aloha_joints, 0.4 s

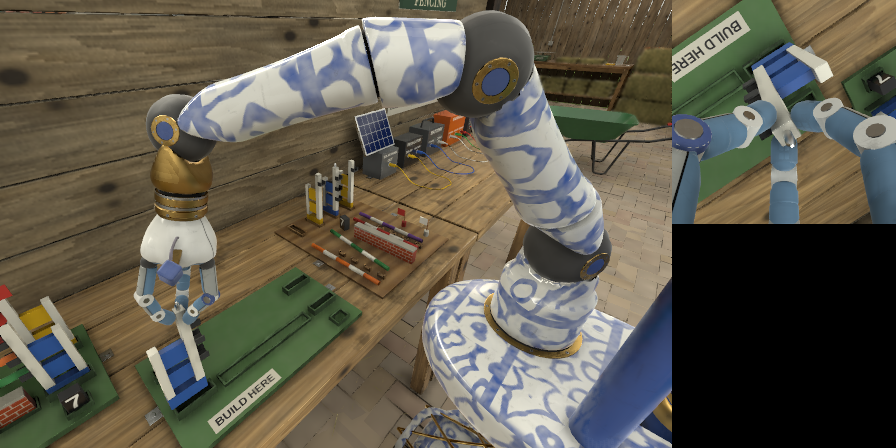R joints -59 34 -17 75 23 62 6, 418 465 1065, 0 27 -96, 87 48 14, 13, tips 0 -14 147, 12 7 146, -13 8 147. Torso joints 553. Base. Camera 37 543 1407, 59 -61 -53, -72 -69 0
[-1.030, 0.598, -0.304, 1.307, 0.405, 1.090, 0.109, 0.09, 0.000, -0.014, 0.147, 0.012, 0.007, 0.146, -0.013, 0.008, 0.147, 0.553, 0.000, 0.000, 0.000]

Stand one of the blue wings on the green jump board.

[-1.009, 0.612, -0.294, 1.303, 0.409, 1.099, 0.070, 0.00, 0.000, -0.009, 0.144, 0.009, 0.005, 0.145, -0.007, 0.002, 0.144, 0.553, 0.000, 0.000, 0.000]
